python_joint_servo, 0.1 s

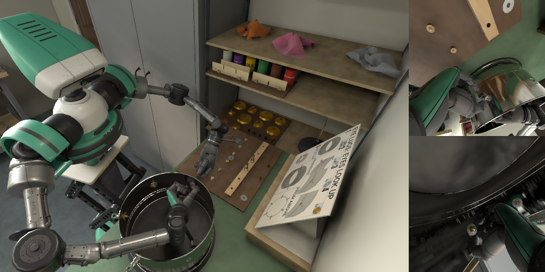R joints 72 51 -85 88 151 -69 148, 457 -47 123, 23 97 0, -81 19 -55, 16, tips 17 25 106, 17 69 108, 7 43 74, -10 40 65, -21 39 60. L joints 60 41 -63 87 115 -71 108, 471 13 116, -24 -97 -1, -2 0 100, 14, tips 15 -26 125, 16 -68 125, 6 -43 74, -10 -40 66, -21 -39 59. Torso joints 346. Base. Camera 652 -504 833, -22 70 -68, 95 30 0
right.servo_j([1.265, 0.882, -1.488, 1.528, 2.638, -1.205, 2.577])
right.gripper.move(0.016)
right.move_thumb(0.017, 0.025, 0.106)
right.move_index(0.017, 0.069, 0.108)
right.move_middle(0.007, 0.043, 0.074)
right.move_ring(-0.010, 0.040, 0.065)
right.move_little(-0.021, 0.039, 0.060)
left.servo_j([1.049, 0.719, -1.097, 1.520, 2.004, -1.239, 1.885])
left.gripper.move(0.014)
left.move_thumb(0.015, -0.026, 0.125)
left.move_index(0.016, -0.068, 0.125)
left.move_middle(0.006, -0.043, 0.074)
left.move_ring(-0.010, -0.040, 0.066)
left.move_little(-0.021, -0.039, 0.059)
torso.move(0.346)
base.move(0.000, 0.000, 0.000)

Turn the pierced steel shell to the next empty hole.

right.servo_j([1.288, 0.965, -1.473, 1.639, 2.528, -1.130, 2.501])
right.move_thumb(0.017, 0.025, 0.107)
right.move_ring(-0.010, 0.040, 0.066)
left.servo_j([1.068, 0.723, -1.086, 1.490, 1.999, -1.292, 1.798])
left.gripper.move(0.015)
left.move_thumb(0.016, -0.026, 0.125)
left.move_index(0.015, -0.068, 0.125)
left.move_little(-0.021, -0.040, 0.058)
